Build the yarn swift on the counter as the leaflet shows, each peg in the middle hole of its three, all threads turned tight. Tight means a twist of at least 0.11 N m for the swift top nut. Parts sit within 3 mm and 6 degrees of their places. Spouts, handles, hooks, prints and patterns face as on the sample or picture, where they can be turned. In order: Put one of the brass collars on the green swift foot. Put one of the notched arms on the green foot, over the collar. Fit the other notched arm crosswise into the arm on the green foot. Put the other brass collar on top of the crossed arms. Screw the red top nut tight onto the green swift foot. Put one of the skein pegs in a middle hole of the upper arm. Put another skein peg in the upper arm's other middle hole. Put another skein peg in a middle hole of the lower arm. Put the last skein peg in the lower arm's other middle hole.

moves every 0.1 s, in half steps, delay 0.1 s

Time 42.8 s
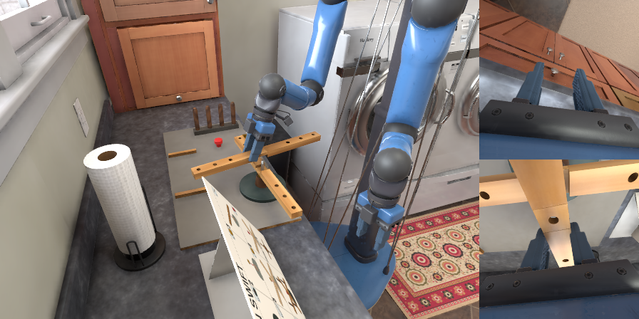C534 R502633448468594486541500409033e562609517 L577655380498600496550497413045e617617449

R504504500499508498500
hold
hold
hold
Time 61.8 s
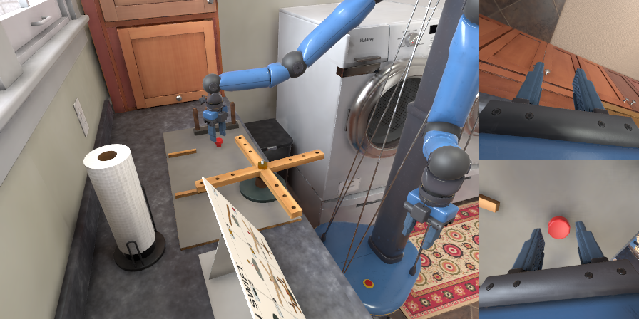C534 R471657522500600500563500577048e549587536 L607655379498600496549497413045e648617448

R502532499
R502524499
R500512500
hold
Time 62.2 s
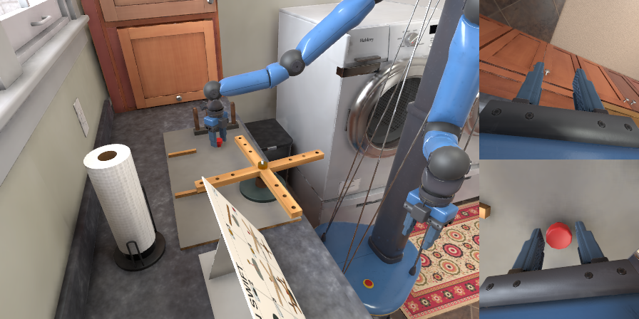C534 R471664522501600500563500577048e547585536 L607655379498600496549497413045e648617448

hold
R500498500500500500497
hold
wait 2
R501500502500500500497
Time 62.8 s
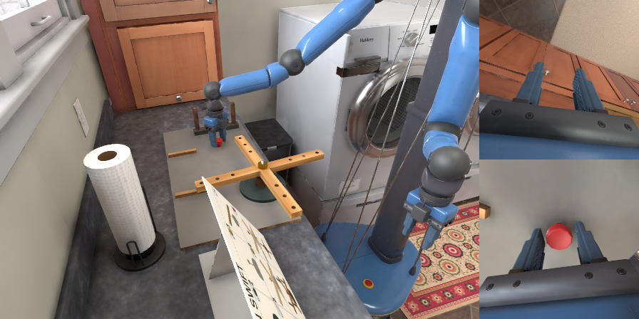C534 R471664522500600500563500577047e547585536 L607655379498600496549497413045e648617448

R503500501500500500497
R502500499500500500497
R500500500500500500497
R500500500500500500497
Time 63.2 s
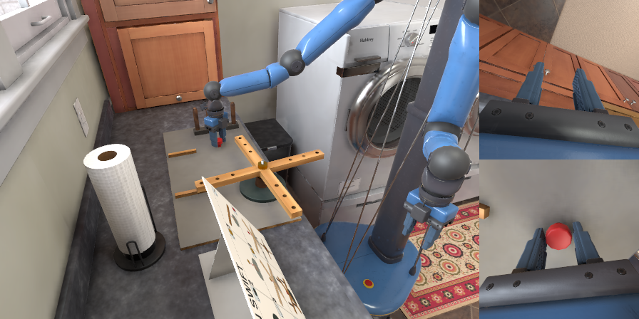C534 R471664522500600500563500577041e547585536 L607655379498600496549497413045e648617448

R500498500500500500497
R500498500500500500497
R500500500500500500497
hold
R500500500500500500497
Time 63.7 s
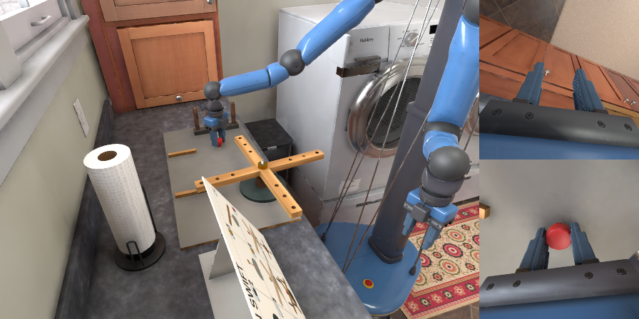C534 R471664522500600500563500577035e547585536 L607655379498600496549497413045e648617448

hold
R500500500500500500497
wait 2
R500484500500498500500
R502466499500494500500
R507448492500484500500
R513434482500476500500
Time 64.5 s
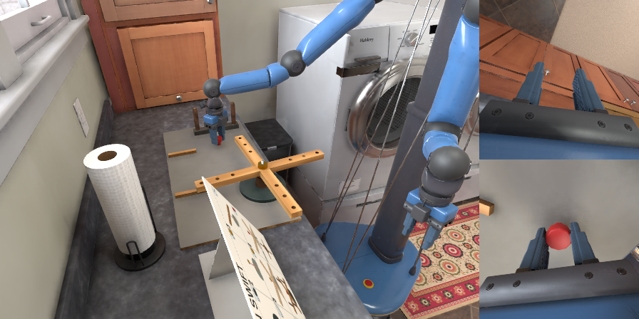C534 R471660522500600500562500579034e548586536 L607655379498600496549497413045e648617448

R521430464500470500500
R533436446500466500500
R540446434500464500500
R543456427500466500500
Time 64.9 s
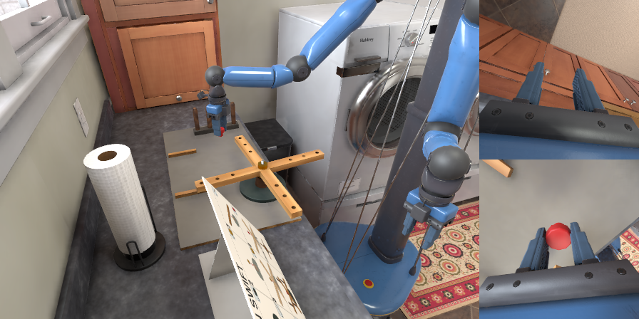C534 R475646515500600500543500590034e553591533 L607655379498600496549497413045e648617448

R546466424499466498500
R546470424499466498500
R547476423499466498500
R549480422500466500500
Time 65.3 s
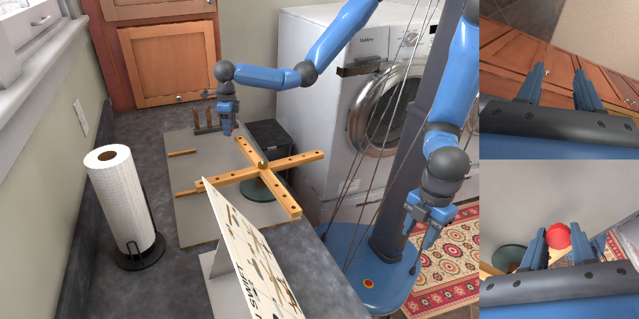C534 R485637498500600500518500598034e558594526 L607655379498600496549497413045e648617448

R548482420500466500500
R548482420500466500500
R548484420499466498500
R548488420499464498500
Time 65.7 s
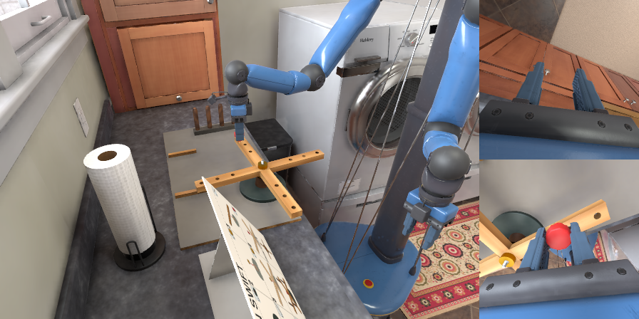C534 R496633481499600500492500600034e563595519 L607655379498600496549497413045e648617448

R547492418500464500500
R546494421500466500500
R545498426500468500500
R541500433500472500500
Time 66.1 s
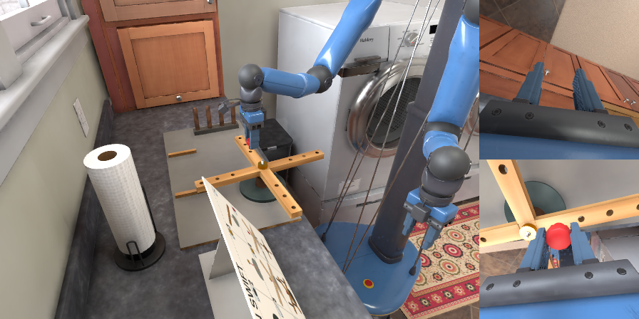C534 R505632465500600500469500595034e567594510 L607655379498600496549497413045e648617448

R530506450499478498500
R518510470499486498500
R510508488
R503502496498498501500
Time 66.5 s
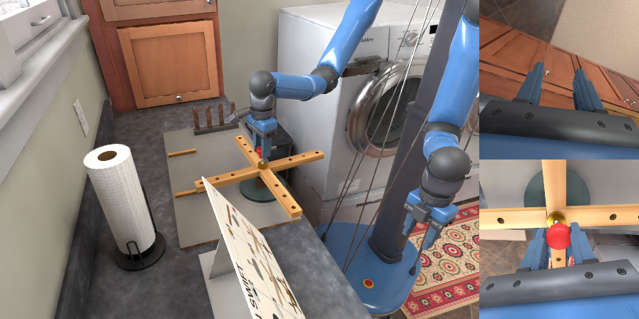C534 R513633452500600501450500587034e569592505 L607655379498600496549497413045e648617448

hold
hold
R500502500
R498508501
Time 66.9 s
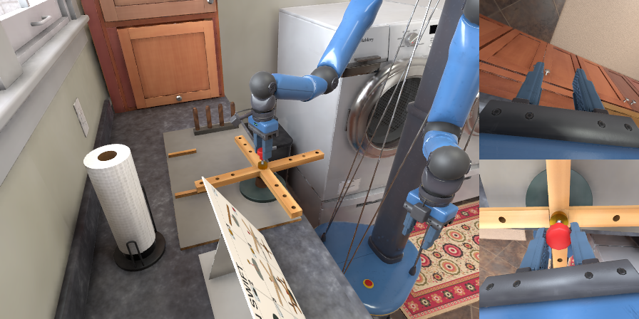C534 R513633451500600500450500586034e570592505 L607655379498600496549497413045e648617448

R498512501
R500516500
R500516500
R500514500
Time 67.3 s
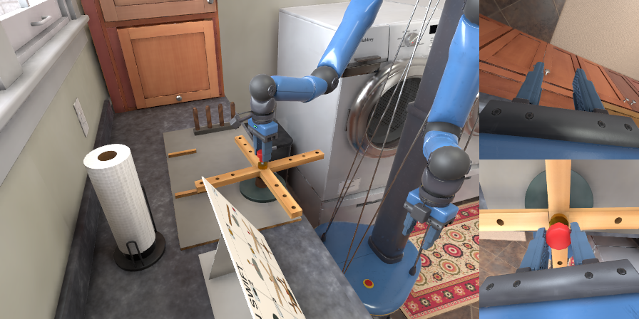C534 R513636451500600500450500586034e570593505 L607655379498600496549497413045e648617448

hold
R500502500
hold
hold
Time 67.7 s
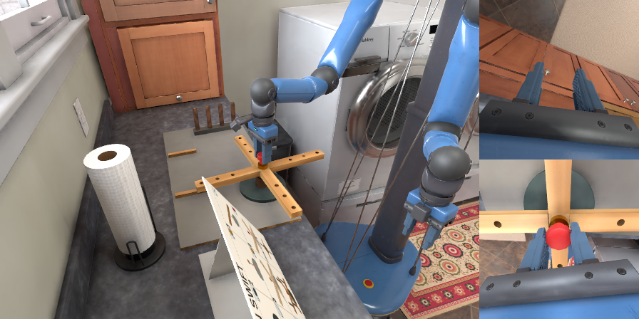C534 R513637451500600500450500586034e570593505 L607655379497600496549497413045e648617448

R500502500500546500500
R500502500500592500500
R500502500500610500500
R500502500500612500500
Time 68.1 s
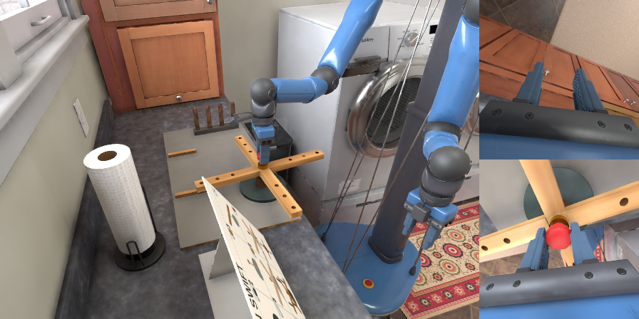C534 R513637451500600500481500598034e570593505 L607655379498600496549497413045e648617448

R501502502500612500500
R501502502500612500500
R501502502500612500500
R501502502500612500500
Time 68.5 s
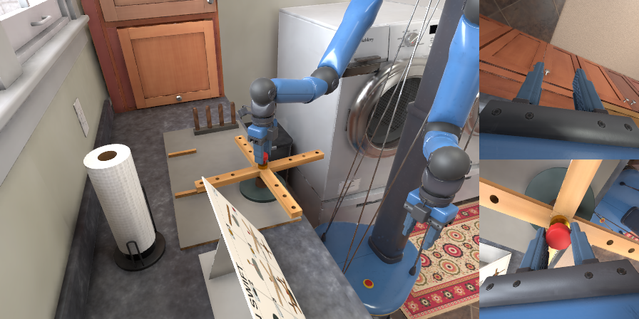C534 R513637451500600499568501574034e570593505 L607655379498600496549497413045e648617448

R501502502500610500500
R501502502500610500500
R502502504500612500500
R502502504500612500500
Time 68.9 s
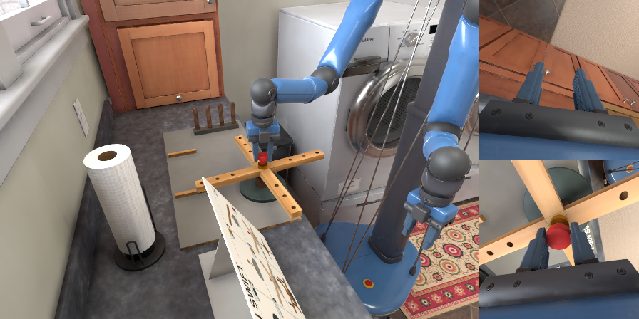C534 R513637451499600500599501510034e570593505 L607655379498600496549497413045e648617448

R502502504500612500500
R502502504500612500500
R504502503499612498500
R504502503499612498500
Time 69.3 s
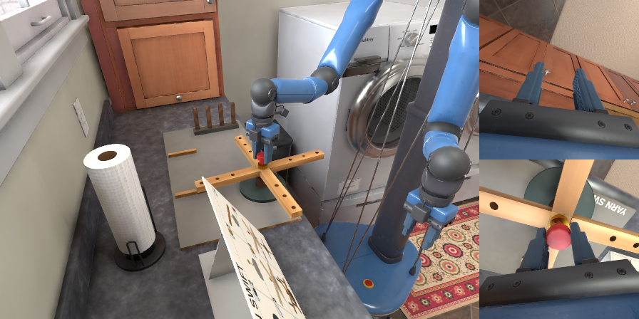C534 R513637451499600499567500426034e570593505 L607655379498600496549497413045e648617448

R504502503501612497500
R504502503501610497500
R504502503500612500500
R504502503500612500497
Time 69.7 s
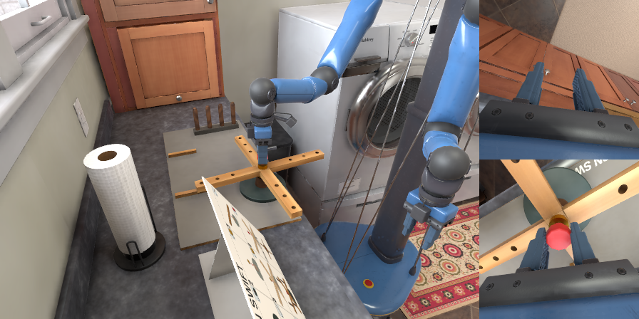C534 R512638451499600500490500400034e570593505 L607655379498600496549497413045e648617448

R503502501499612498500
R503502501499610498500
R503502501500610500500
R503502501500612500500
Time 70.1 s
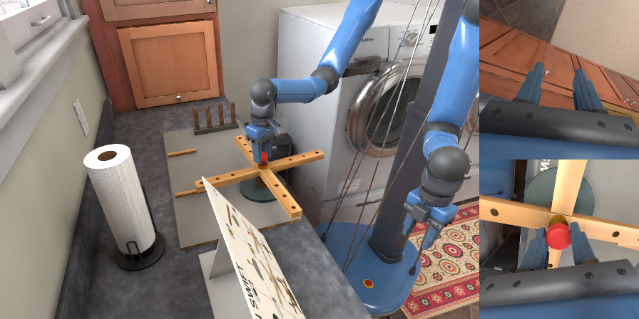C534 R513638451500600500420500440034e570593505 L607655379498600496549497413045e648617448

R503502501500612500500
R502502499500610500500
R502502499500610500500
R502502499498604501500
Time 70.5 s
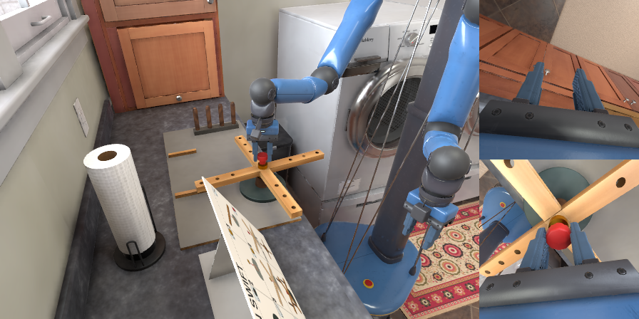C534 R513638451500600500402500519034e570593505 L607655379498600496549497413045e648617448

R502502499498566501500
hold
hold
hold
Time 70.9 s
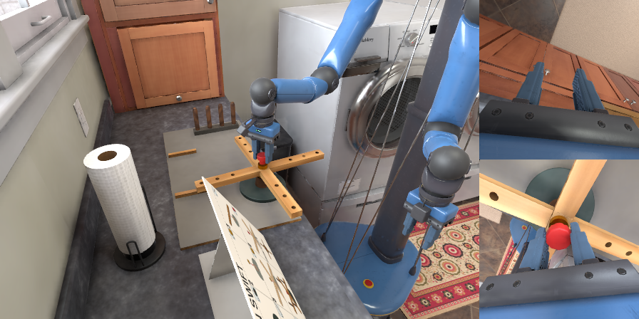C534 R513638451500600500417500556034e570593505 L607655379498600496549497413045e648617448

R500502500500500500509
hold
hold
hold
R500498500500474500500
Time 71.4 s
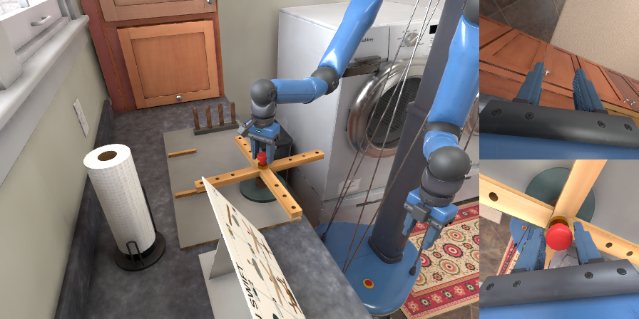C534 R513638451500600500417500556043e570593505 L607655379498600496549497413045e648617448

R500498500500430500500
R500498500500400500500
R500498500500390500500
R500500500500390500500
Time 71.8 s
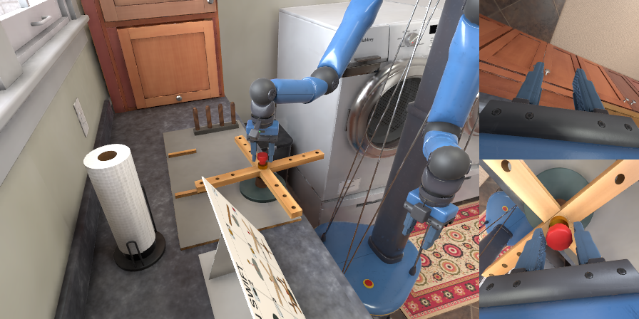C534 R513638451500600500400500504043e570593505 L607655379498600496549497413045e648617448

R500500500500390500500
R501500502500390500500
R503498501500390500500
R502498499500390500500
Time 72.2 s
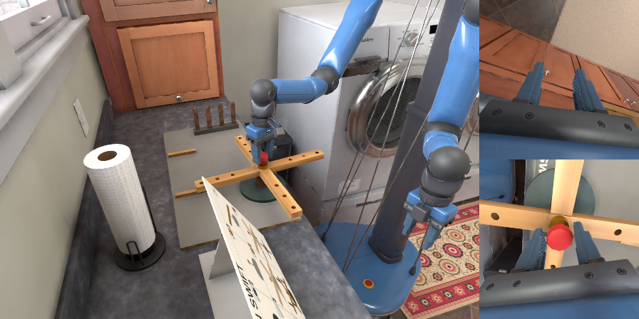C534 R513638451500600500430500429043e570593505 L607655379498600496549497413045e648617448

R500500500500390500500
R500500500500390500500
R500500500500390500500
R500500500500390500500
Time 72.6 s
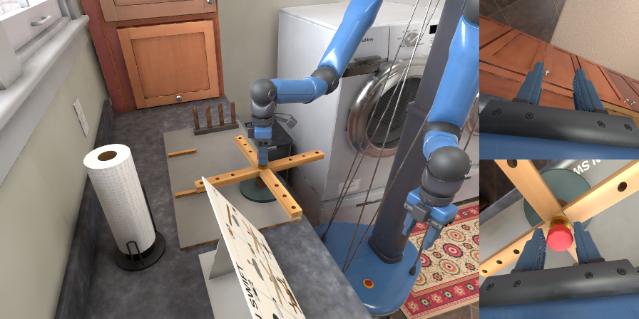C534 R513638451500600500505500400043e570593505 L607655379498600496549497413045e648617448

R500500500500390500500
R500498500500390500500
R500498500500390500500
R501500502500390500500
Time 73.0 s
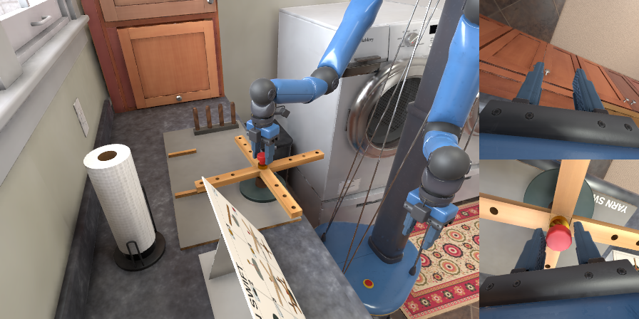C534 R513638451500600500571500429043e570593505 L607655379498600496549497413045e648617448

R501500502500390500500
R500500500500390500500
R500498500500390500500
R500498500500390500500
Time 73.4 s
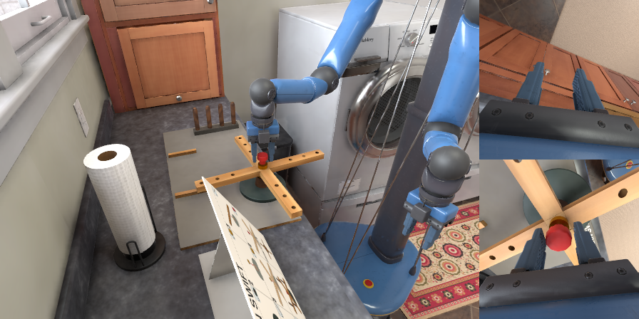C534 R513638451500600500599500515043e570593505 L607655379498600496549497413045e648617448

R500500500500390500500
R500500500500390500500
R500500500498390501500
R500500500498390501500
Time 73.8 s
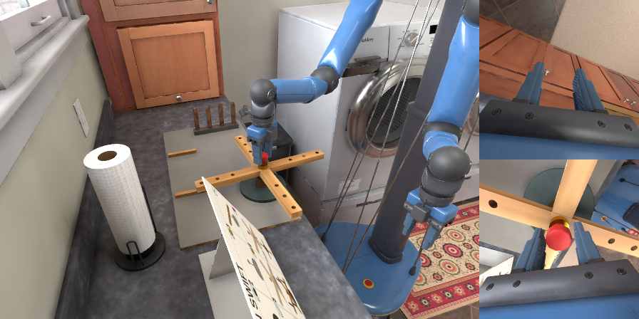C534 R513638451500600500555500583043e570593505 L607655379498600496549497413045e648617448

R501500502500390500500
R501498502500390500500
R502498499500390500500
R500500500500416500500
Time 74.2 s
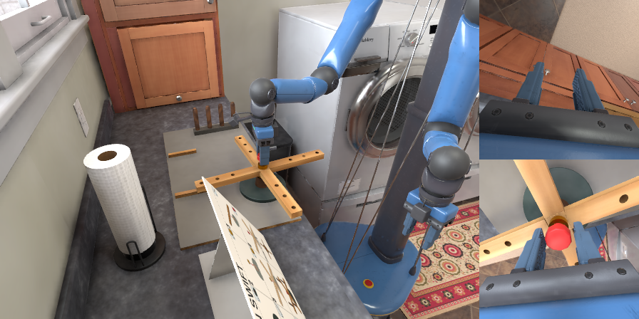C534 R513638451500600500476500597043e570593505 L607655379498600496549497413045e648617448

R500500500500460500500
R500500500500490500500
hold
hold
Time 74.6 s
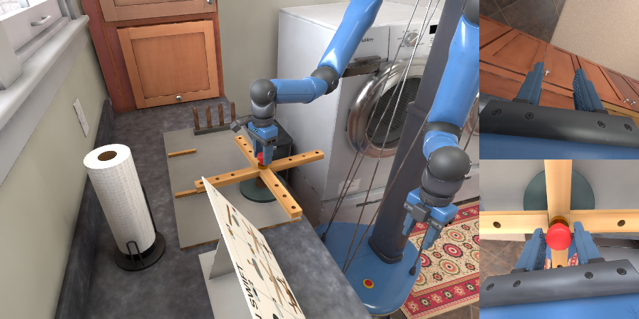C534 R513638451500600500450500586043e570593505 L607655379498600496549497413045e648617448

R500498500500500500497
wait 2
R501500502500500500497
hold
R500500500500500500497
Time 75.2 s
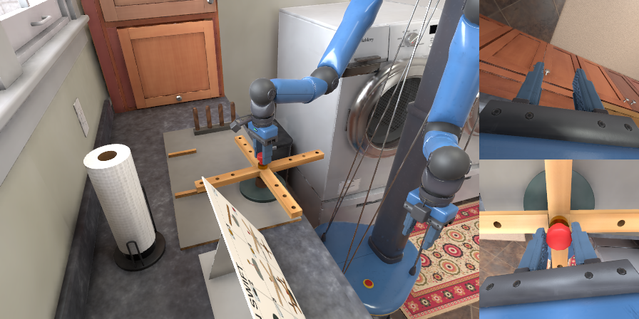C534 R513638451500600500449500586037e570593505 L607655379498600496549497413045e648617448

hold
R500500500498500501497
hold
R500500500500500500497
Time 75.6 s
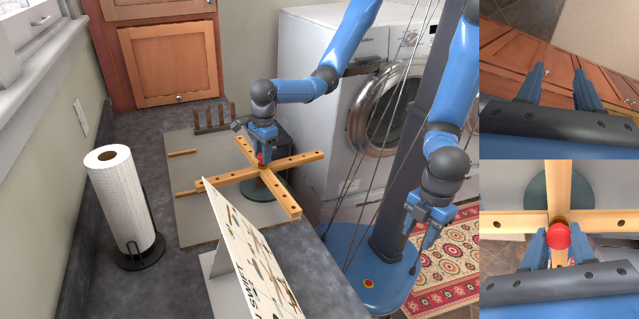C534 R513638451500600500449500586035e570593505 L607655379498600496549497413045e648617448

R500500500500526500500
R500500500500570500497
R500500500500600500500
R500500500500608500500
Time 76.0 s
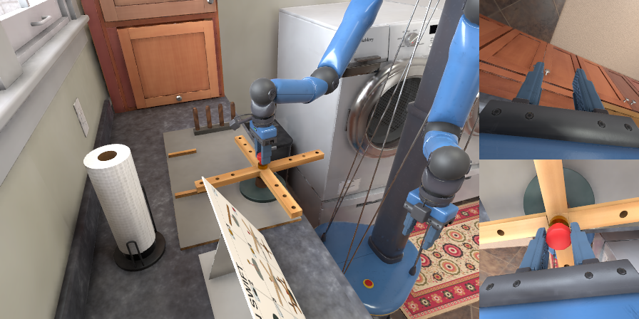C534 R513638451500600500472500596034e570593505 L607655379498600496549497413045e648617448

R500500500500608500500
R501500502500610500500
R501500502500610500500
R501500502500610500500
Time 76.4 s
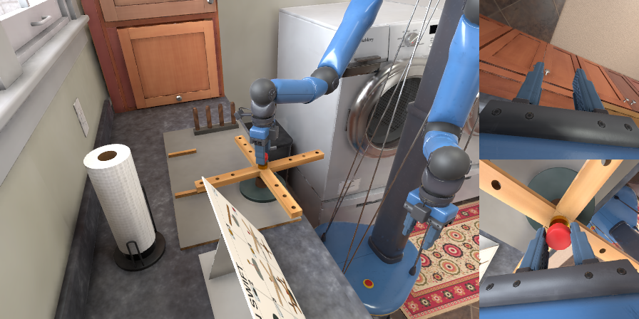C534 R513638451500600500551500586034e570593505 L607655379498600496549497413045e648617448

R501500502500610500500
R501500502500610500500
R501500502500610500500
R502500504500610500500
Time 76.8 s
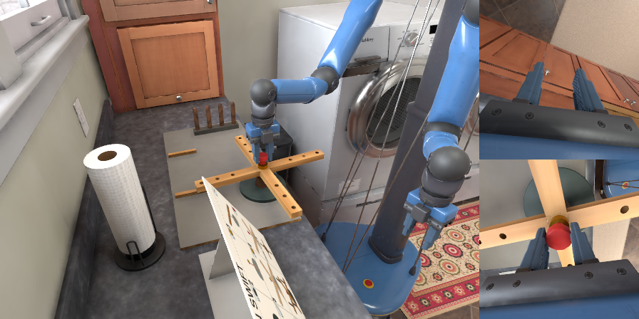C534 R513638451500600500598500520034e570593505 L607655379498600496549497413045e648617448

R502500504500612500500
R502500504500612500500
R502500504500610500500
R504500503500608500500
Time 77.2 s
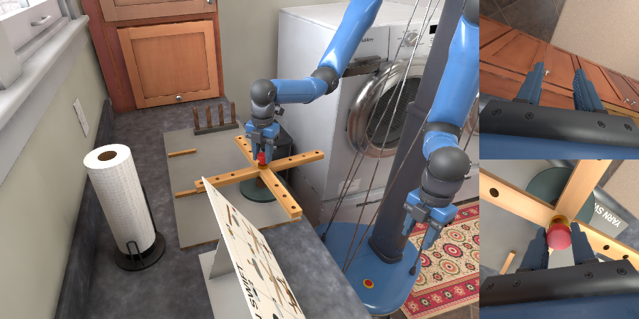C534 R513638451499600500580500440034e570593505 L607655379498600496549497413045e648617448

R504500503500610500500
R504500503499610498500
R504500503499610498500
R504500503500610500500
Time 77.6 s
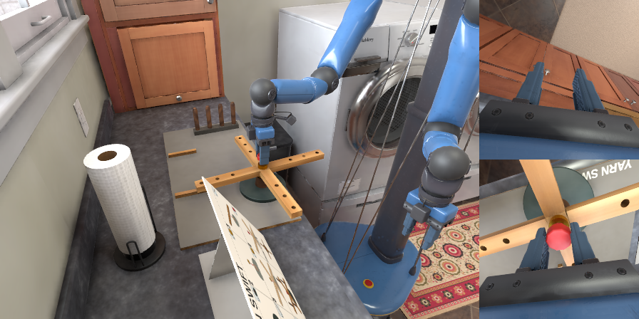C534 R512638451499600500510500401034e570593505 L607655379498600496549497413045e648617448

R503500501500610500500
R504500500499610498500
R504500500499610498500
R503500501500610500500
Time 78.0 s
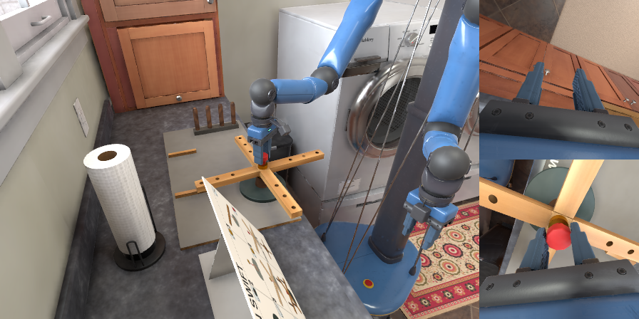C534 R513638451499600500433500426034e570593505 L607655379498600496548497413045e648617448

R503500501500610500500
R503500501500610500500
R502500499500610500500
R502500499500610500500
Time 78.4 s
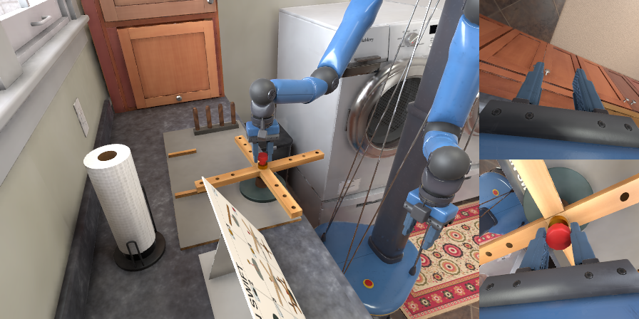C534 R513638452500600500400500499034e570593505 L607655379498600496549497413045e648617448

R502500499500584500500
R502500499500540500500
hold
hold
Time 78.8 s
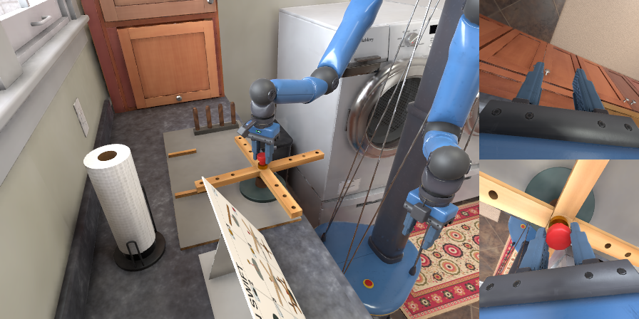C534 R513638451500600500416500555034e570593505 L607655379498600496549497413045e648617448

R500500500500500500509
hold
hold
hold
hold
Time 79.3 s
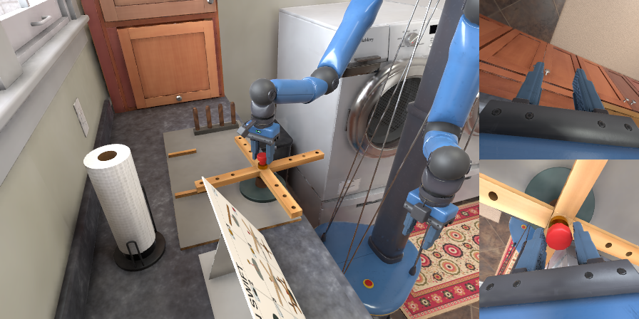C534 R513638451500600500417500555043e570593505 L607655379498600496549497413045e648617448

hold
R500498500500492500500
R500498500500454500500
R500500500500412500500
